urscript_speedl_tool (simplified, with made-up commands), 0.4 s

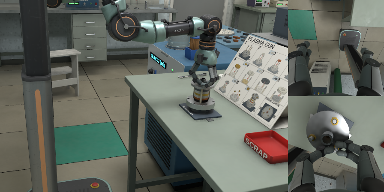R 244 432 1211, 0 100 0, 74 0 -67, 2, tips 0 -12 129, 12 6 130, -12 8 131. L -149 329 1729, 0 100 0, 30 0 -95, 126, tips 0 75 145, 12 -74 147, -12 -74 147. Base. Camera 554, 2 37 93, 100 -4 0

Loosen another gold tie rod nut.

right: speedl(in_tool([-0.005, -0.001, 0.000, 0.00, 0.00, -1.74]), a=5)
right: rq_move(255)
right: set_thumb([0.000, 0.008, -0.003])
right: set_index([0.000, -0.004, -0.003])
right: set_middle([0.000, -0.006, -0.001])
left: speedl(in_tool([0.000, -0.001, 0.000, 0.00, 0.00, 0.00]), a=5)
left: rq_move(0)
left: set_thumb([0.000, 0.000, 0.000])
left: set_index([0.000, 0.000, 0.000])
left: set_middle([0.000, 0.000, 0.000])
set_base([0.000, 0.000, 0.000])
